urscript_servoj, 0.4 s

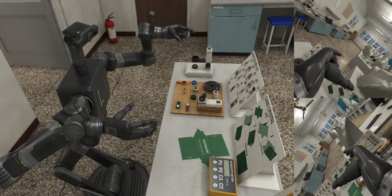R joints 91 122 -54 136 -85 32 -70, 330 -371 581, 70 71 -8, 71 -71 -5, 96, tips 15 -12 123, 21 106 124, 4 106 125, -13 107 122, -28 104 102. L joints 70 34 -23 125 27 -94 119, 514 183 595, 75 -63 -18, -65 -76 -2, 72, tips 15 12 123, 15 -105 124, 6 -44 74, -10 -41 67, -22 -39 60. Torso joints 314. Base. Camera 430 -951 1119, -10 77 -63, 99 6 -9
servoj([1.5893, 2.1360, -0.9386, 2.3730, -1.4787, 0.5509, -1.2215]) # right
rq_move(0) # right
set_thumb([0.015, -0.012, 0.123]) # right
set_index([0.021, 0.106, 0.124]) # right
set_middle([0.004, 0.106, 0.125]) # right
set_ring([-0.013, 0.107, 0.122]) # right
set_little([-0.028, 0.104, 0.102]) # right
servoj([1.2276, 0.5976, -0.3961, 2.1780, 0.4665, -1.6460, 2.0685]) # left
rq_move(64) # left
set_thumb([0.015, 0.012, 0.123]) # left
set_index([0.015, -0.105, 0.124]) # left
set_middle([0.006, -0.044, 0.074]) # left
set_ring([-0.010, -0.041, 0.067]) # left
set_little([-0.022, -0.039, 0.060]) # left
set_torso([0.314])
set_base([0.000, 0.000, 0.0000])

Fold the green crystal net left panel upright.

rq_move(63) # right
set_index([0.015, 0.106, 0.124]) # right
set_middle([0.006, 0.043, 0.081]) # right
set_ring([-0.011, 0.039, 0.078]) # right
set_little([-0.021, 0.039, 0.084]) # right
rq_move(63) # left
set_index([0.015, -0.106, 0.124]) # left
set_ring([-0.010, -0.041, 0.066]) # left
set_little([-0.021, -0.039, 0.060]) # left
set_base([0.000, 0.000, 0.0002])
